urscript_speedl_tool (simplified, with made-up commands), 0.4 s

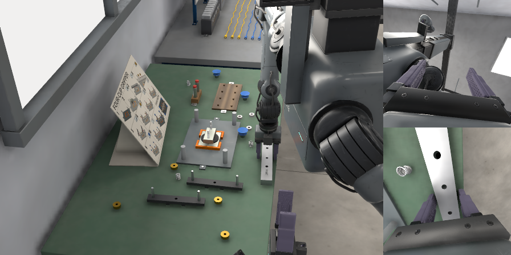R 240 1175 1524, 0 100 0, 99 0 -14, 52. L 155 676 711, 8 -95 31, -13 -32 -94, 94. Base. Camera 1191, -2 56 83, 100 4 0

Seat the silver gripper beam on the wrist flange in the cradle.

right: speedl(in_tool([0.000, 0.001, 0.000, 0.00, 0.00, 0.00]), a=5)
right: rq_move(255)
left: speedl(in_tool([0.000, 0.000, 0.000, 0.00, 0.00, 0.00]), a=5)
left: rq_move(0)
set_base([0.000, 0.000, 0.000])
